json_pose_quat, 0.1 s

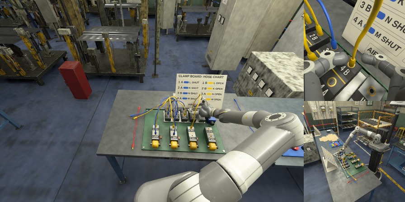R 659 -347 96, 81 37 -47, 45 -89 9, 25, tips 0 -25 158, 30 124 157, 0 23 161, -30 125 157. Base. Head -13 45. Camera 19 138 904, 69 -16 -71, -22 -97 0
{"arm": {"position": [0.659, -0.347, 0.096], "rotation": [0.084, -0.827, -0.222, -0.510], "gripper": 0.025, "thumb": [0.000, -0.025, 0.158], "index": [0.030, 0.124, 0.157], "middle": [0.000, 0.023, 0.161], "ring": [-0.030, 0.125, 0.157]}, "base": [0.000, 0.000, 0.000], "head": [-0.225, 0.789]}

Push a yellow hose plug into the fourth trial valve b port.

{"arm": {"rotation": [0.085, -0.827, -0.222, -0.510], "gripper": 0.022, "thumb": [0.000, -0.023, 0.158], "index": [0.030, 0.125, 0.157], "middle": [0.000, 0.021, 0.161], "ring": [-0.030, 0.124, 0.157]}}
